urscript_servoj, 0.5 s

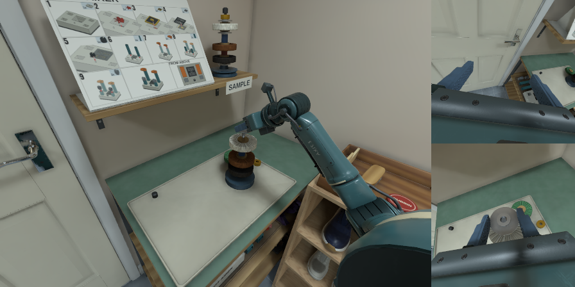R joints 31 45 -2 102 -132 75 5, 587 -392 251, 79 10 -60, 12 -99 -1, 51. L joints 151 -11 98 128 91 92 -118, 355 430 428, 86 -16 -48, -16 -99 5, 110. Torso joints 402. Base. Head -27 32. Camera 109 -40 551, 76 -38 -53, -45 -89 0
servoj([0.5476, 0.7909, -0.0286, 1.7834, -2.3090, 1.3171, 0.0857]) # right
rq_move(137) # right
servoj([2.6341, -0.1954, 1.7043, 2.2274, 1.5832, 1.6130, -2.0623]) # left
rq_move(0) # left
set_torso([0.402])
set_base([0.000, 0.000, 0.0000])
set_head([-0.4642, 0.5634])

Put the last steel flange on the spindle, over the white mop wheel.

servoj([0.5347, 0.7865, -0.0311, 1.7837, -2.3210, 1.3029, 0.0875]) # right
rq_move(159) # right
set_base([0.000, 0.000, 0.0002])
